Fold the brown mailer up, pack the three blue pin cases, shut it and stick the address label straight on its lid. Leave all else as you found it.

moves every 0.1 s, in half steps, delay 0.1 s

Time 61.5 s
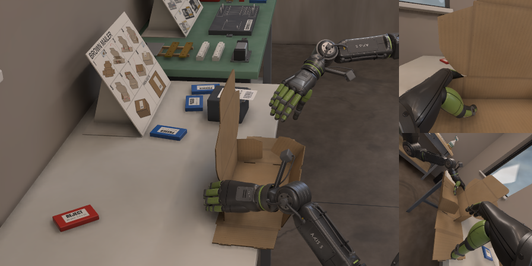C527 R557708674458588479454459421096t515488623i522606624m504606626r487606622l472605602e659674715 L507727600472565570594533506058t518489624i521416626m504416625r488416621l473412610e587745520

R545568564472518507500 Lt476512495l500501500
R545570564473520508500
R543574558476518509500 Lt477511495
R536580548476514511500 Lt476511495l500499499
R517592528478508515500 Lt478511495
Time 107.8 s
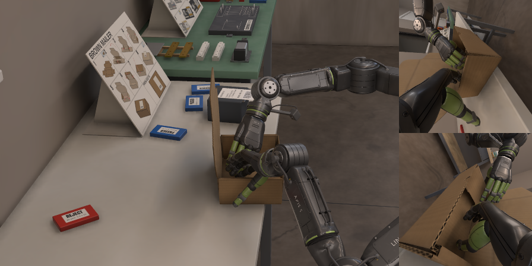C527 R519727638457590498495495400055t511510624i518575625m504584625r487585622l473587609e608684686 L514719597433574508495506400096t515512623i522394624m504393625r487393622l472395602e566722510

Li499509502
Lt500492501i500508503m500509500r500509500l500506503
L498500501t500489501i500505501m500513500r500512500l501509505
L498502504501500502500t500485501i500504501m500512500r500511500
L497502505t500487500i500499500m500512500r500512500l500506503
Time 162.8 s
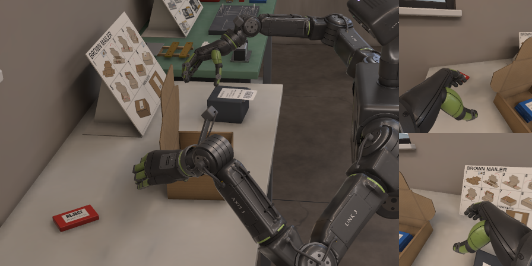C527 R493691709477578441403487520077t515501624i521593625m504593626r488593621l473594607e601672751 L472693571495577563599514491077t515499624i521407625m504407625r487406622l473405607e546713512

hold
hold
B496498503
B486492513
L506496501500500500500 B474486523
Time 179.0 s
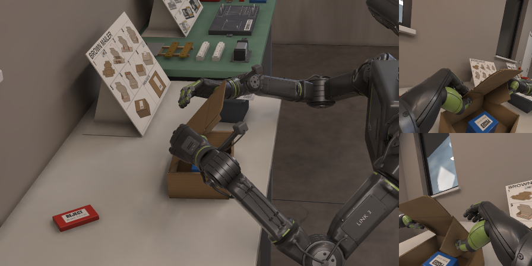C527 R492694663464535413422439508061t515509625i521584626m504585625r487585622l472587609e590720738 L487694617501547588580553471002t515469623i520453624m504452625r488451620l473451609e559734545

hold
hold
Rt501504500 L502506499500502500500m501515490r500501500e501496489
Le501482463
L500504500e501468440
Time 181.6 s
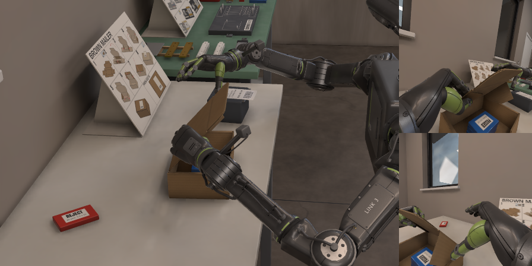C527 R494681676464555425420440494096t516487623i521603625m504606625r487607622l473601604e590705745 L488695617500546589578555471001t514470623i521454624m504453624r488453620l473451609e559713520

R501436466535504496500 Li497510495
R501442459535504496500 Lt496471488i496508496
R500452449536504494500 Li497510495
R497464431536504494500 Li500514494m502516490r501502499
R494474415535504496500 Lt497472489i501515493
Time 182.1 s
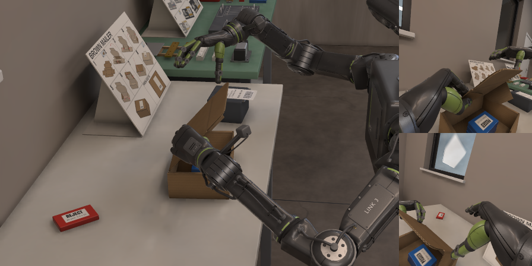C527 R494667666466578448416450479096t515487623i521603625m504606625r487607622l473601604e573689739 L488695617500546589578555471002t513469623i518453624m504453624r488452620l473451609e559713520

R494480408535504496500 Li501516492
R495482410535502496500 Li500515493
R495482410536502494500e448424411 Lt497471488i499512494r500501500
R496482411535502496500e458424408 Li498510495
R498486440523502497500
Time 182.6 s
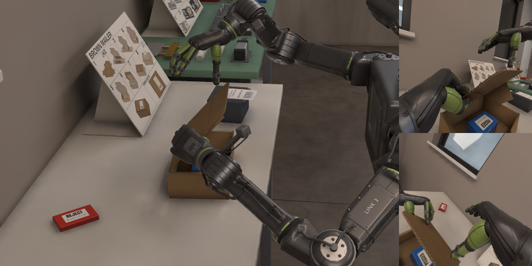C527 R491663643470593479413464466096t515487623i521603625m504606625r487607622l473601604e555670718 L488695617500546589578555471002t514470623i521454624m504453624r488453620l473451609e559713520

Li497508496r500502499
R501500502 Li495505498
Lt497471488i496507497
Li498511495m502516489
Li498512494r501503499
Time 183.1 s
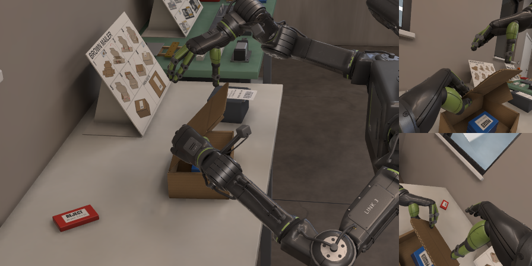C527 R491661635471595489412469464096t515487623i521603625m504606625r487607622l473601604e552664710 L488695617500546589578555471002t513470623i521453625m504453625r488453620l473451609e559713520

Li497510495
R501498502 Li495508496
R500498503
hold
Lt498472488i499512494
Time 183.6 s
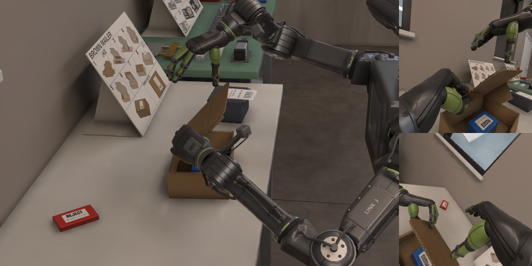C527 R491661636471595488412469464096t515487623i521603625m504606625r487607622l473601604e552664710 L488695617500546589578555471002t514470623i520453624m504453624r488453620l473451609e559713520

hold
R503510500
R508536501 Li501513494
R517552499
R530542499498500504500 L498504501498500497500
R537530499496500508500 L498504501499500496500i499510495
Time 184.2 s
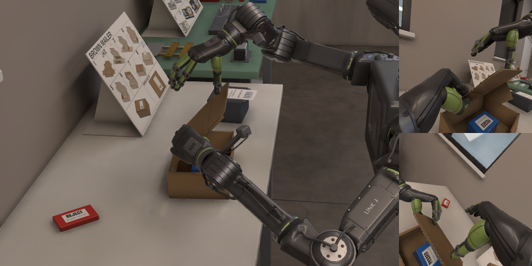C527 R492667636471595488412469464096t515487623i521603625m504606625r487607622l473601604e552669712 L488695617500546589578555471002t514470623i520454624m504453624r488453620l473451609e559713520

R534532501496500511500 L497502500t498470488i498508497
R528540503494500515500 L497498500500500497500i498504498
R521546504492500522500t501496499 Lt500468487i498502499r500503498
R512550506488500527500 L502492499500498500500i499503498r501505497
R499552508486500531500t501496499 L503490498501498504500t505467487i499501500l501501499
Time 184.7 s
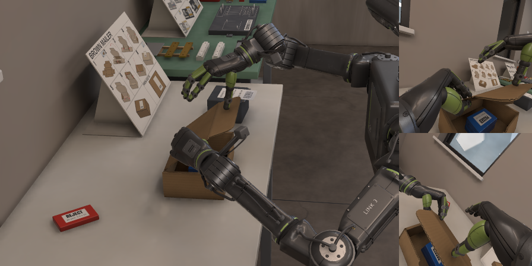C527 R499677635458589484417455466096t515490624i521603625m504606625r487607622l473601604e556678720 L487697618502547588579553470002t509473624i521458623m504454624r488451621l472451610e559713520

R489550509488500530500t500497499 L508494497500500510500
R483550508490500523500e523556520 L513500497501500517500
R484550505t499500500 L519508498501500524500t506468487i500504498r500504498l499500500
R491548502501500502500t498501500 L523514497501502530500
R499542498504500492500t496504501 L524524499500502533500
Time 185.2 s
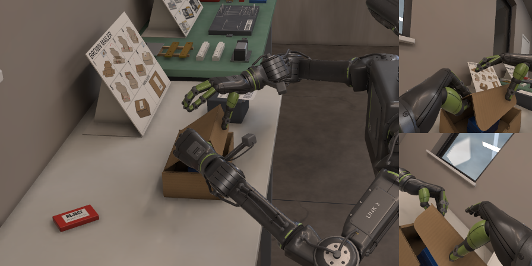C527 R497688637442578476428437471096t518483622i521603625m504606625r487607622l473601604e561692726 L489697617494545589571565472002t509471623i520456623m504454624r488452620l473452609e562718521

R505538496508500484500t495506502 L526528500502500534500t507469488r501504498l501501500
R506538495511500479500t495507502 L524530499502500534500
R508530497509500480500t495507502 L523532500500502536500
R517518499509500483500t496507502 L516532500501502530500e529550540
R538496500506502485500t496507502 L511522501500502516500i498509496
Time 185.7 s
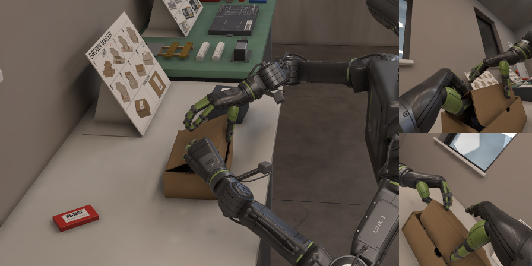C527 R499699635455587481419451467096t516484622i521604625m504606625r487607622l473601604e560693724 L494703616480538590546585475001t511470623i521454624m504453624r488453620l473453609e571735530

R548482503506504485500t497506502
R538484506510508477500t501500500 Lt507471488
R523490510511512469500t503497499 Li500510495m502516489
R517492509512512467500
R520502509510510471500e487468480
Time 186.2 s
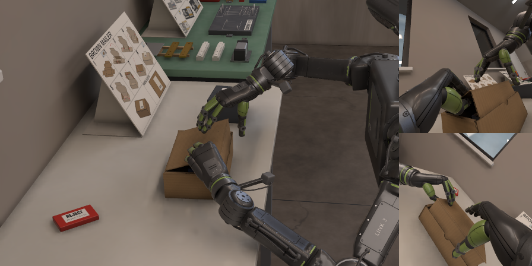C527 R508698637473596490409471470096t514489623i521604625m504606625r487607622l473602604e557686721 L495705616477536591539588475001t511470623i518454624m504453624r488453620l473453609e573739533

R525524506508506478500
R522536505504504486500 Li502511495
R514524502502502493500
hold
Lt508470488i501509496
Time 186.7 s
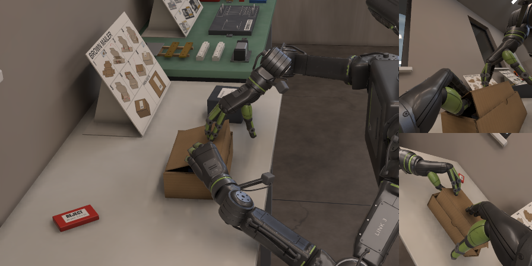C527 R514703639489599497404489474096t515488623i521605624m504606625r487607622l473602604e555684719 L495705616478536591539588475002t511470623i519454624m504453624r488453620l473453609e573739533

hold
Lt505482495i499505498m501510494r500502499
Lt500497499i497501499m500502499r500501500
Lt499502500i497499500m499498500r500498500l500498500
Lt500503499i499495500m499496500r500496500l499496500
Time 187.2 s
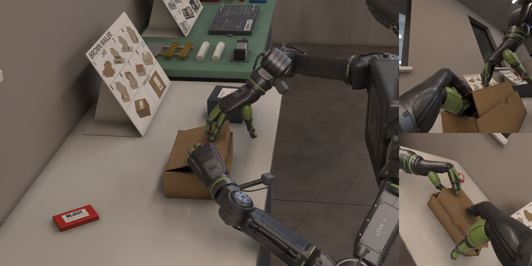C527 R514704639489599497404489474096t515488623i521605624m504606625r487607622l473602604e555684718 L495706616478536591539588474003t512471624i520454624m505453624r488453620l473453609e573739533

L501502502t501506500i500489500m499486502r500489500l499492500
Lt503508500i500480500m500482501r500484501l499480501
Lt505506501i501483501r500490501l500484501
Ri499501499 Lt505503501i501491501m501493500r500491501l500490500
Lt505500500i501498501l500496500
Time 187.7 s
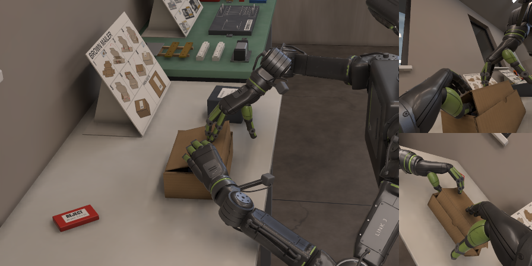C527 R514704639490599497404489474096t515488623i521605624m504606625r487607622l473602603e555684718 L495706616478537590540588474032t513482624i520435624m503435625r488438621l472435610e573738532

Ri500502499 Ll500497500
L502496496t503498500
Ri500503499 L502490483t502497500
L500486467
Ri500503499 L500486454t500496500
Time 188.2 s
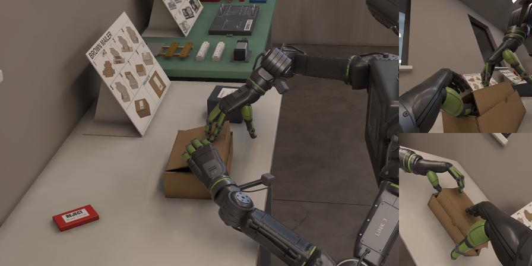C527 R514704639489599497404489474096t515488623i521605624m504606625r487607622l472603603e555684718 L495706615478537590540588474035t517483624i521433625m504433625r488433621l472430610e573738531

L499490447t500496500
L498492443t499497500
R504506502i500499500 L501488443t498496500
R508528501i500498501 L510478441t498495500e514484466
R513544500 L518468440
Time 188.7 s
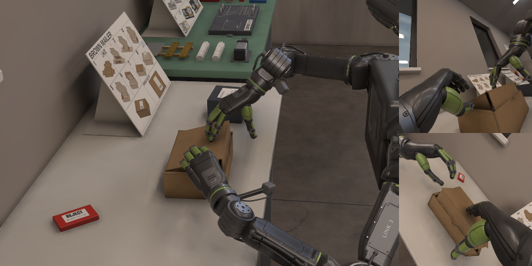C527 R514704639490599497404489474096t515488623i521608623m504607625r487607622l472603603e555684719 L494704602478537590540588474030t517478624i521433625m504433625r488433621l472430610e576736526

R510542500 L520464438
R506528501 L519470450
R504514502 L510484474
R502500503m500497500
R501484502m500496501
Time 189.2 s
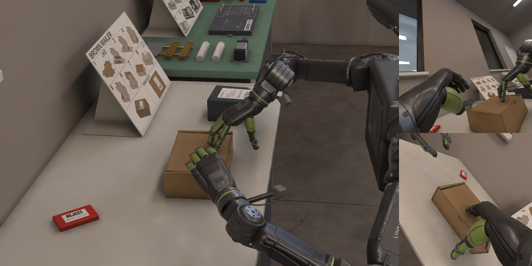C527 R516712638489599497404488474096t515488623i521606624m504609625r487607622l472603603e556689720 L497696586478537590540588474026t515474624i521433625m504433625r488433621l472430610e580732518

R501466502m500495501
R501456502m500499500
R501462502m500501500
R503480500
hold
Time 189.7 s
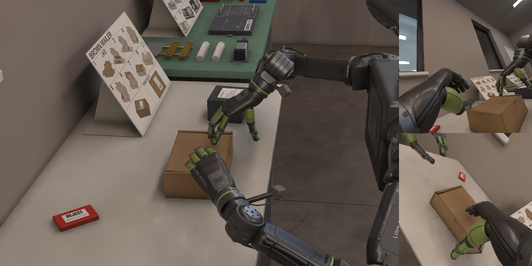C527 R516705638490599497404489474096t515488623i521606624m504605625r487607622l472603603e555685719 L497696586478537590540588474026t515474624i521433625m504433625r488433621l472430610e580732518

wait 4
L502496503
hold
hold
hold
R501492502e500492500 L503492500
R501484502e501480502 L503482500e500484497
R502472503e501470502 L502472503e500472497
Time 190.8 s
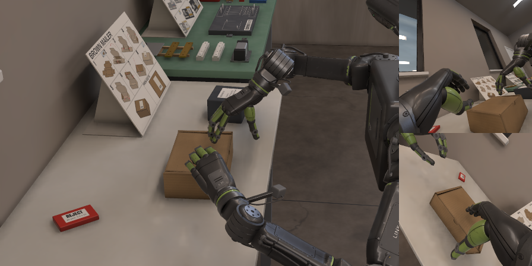C527 R516704638490599497404490474096t515488623i521606624m504606625r487607622l472603603e555684718 L497696586478537590541588474026t515474624i521433625m504433625r488433621l472430610e580732518

R502462503e500464500 L502462503e500464500
R501452502e499456498 L501452502e499458498
R501446502e499454498 L501446502e496454498
R501452502e499456498 L504452502e499456498
R503458500e500460500 L504458502e501460502
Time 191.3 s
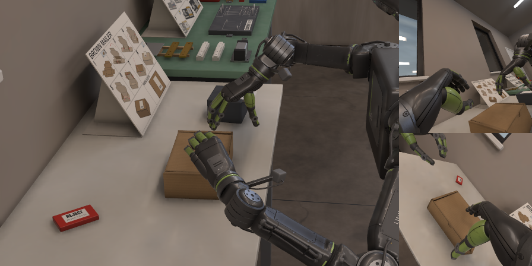C527 R516693638490599497404489474096t515488623i521606624m504606625r487607622l472603603e555674719 L497685586478537590540588474026t515474624i521433625m504433625r488433621l472430610e580721517

R504456502e500458500 L501456502e500458500
R502454503e500458500 L501454502e498458501
R501458502e500460500 L502458503e501460502
R501456502e500458500 L502454503e500458500
R503458500e500458500 L503456500e500460500
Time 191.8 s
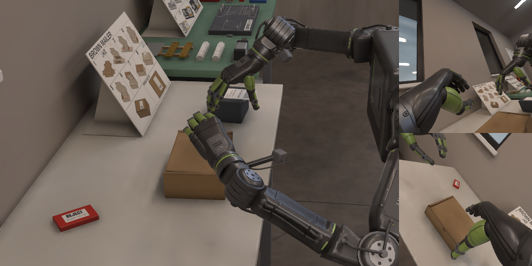C527 R516682638490599497404489474096t515488623i521606624m504606625r487607622l472603603e555662719 L497673586478537590540588474026t515474624i521433625m504433625r488433621l472430610e580710517

R502458503e500460500 L503458500e500460500
R502458503e500460500 L502458503e501460502
R502458503e500458500 L502456503e498458501
R503458500e500460500 L502458503e498460501
R503456500e499460498 L503456500e500460500
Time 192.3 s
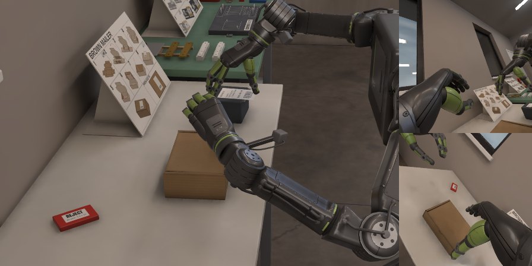C527 R516670639490599497404490474096t515488623i521606624m504606625r487607622l472603603e555651719 L497662586478537590540588474026t515474624i521433625m504433625r488433621l472430610e580698517

R503458500e500460500 L503456500e500460500
R502462503e501462502 L503460500e501462502
R502470503e501468502 L502470503e504466505
R502480503e501478502 L502480503e504476505
hold
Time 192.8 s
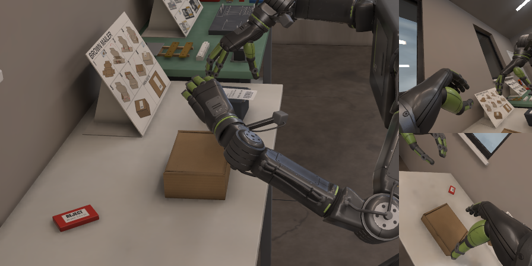C527 R516660638490599497404489474096t515488623i521606624m504606625r487607622l472603603e555640719 L497652586478537590541588474026t515474624i521433625m504433625r488433621l472430610e580688517

hold
hold
hold
hold
hold
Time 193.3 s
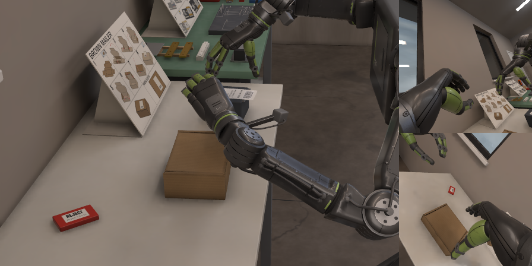C527 R516660638490599497404489474096t515488623i521606624m504606625r487607622l472603603e555639719 L497651586478537590540588474026t515474624i521433625m504433625r488433621l472430610e580687518

Ri499500500m500490500r500497500
Ri497500500m500466493r500476499l501489505
Ri495500499m501446471r501442480l504458503
Rm502453457r502442455l507440479
Rm500476464r503465451l505454453
Ri498501500r502491471l503483457
